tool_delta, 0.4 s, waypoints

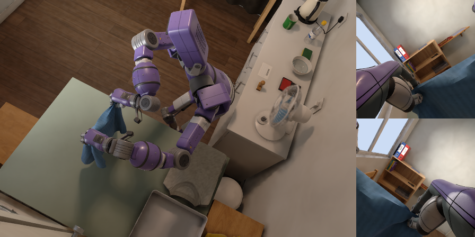R -98 1239 596, -35 92 15, -84 -38 39, 2, tips 17 32 124, 22 49 125, 4 48 126, -13 47 122. L -180 1237 417, -35 92 16, 84 38 -39, 0, tips 20 -44 121, 26 -60 126, 4 -59 126, -13 -53 122. Base. Camera 2426, 15 91 40, 99 -16 0

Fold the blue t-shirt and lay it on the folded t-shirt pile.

R500514465499501500498t503534485i496478488m502487493r500500500 L500485465501500500499t499476487i494522491m501511494r500501500 B500500500
